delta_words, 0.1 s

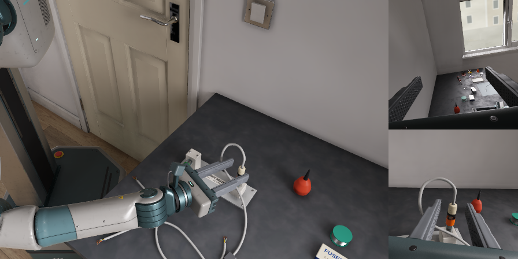R 133 677 539, 81 18 56, 57 -1 -82, 50. L -83 236 838, 79 7 -61, -62 0 -79, 128. Camera 1575, 2 70 71, 100 -3 0

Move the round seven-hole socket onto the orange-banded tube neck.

R left 35 up 18 near 25 tipaway 0 L left 1 tipaway 0
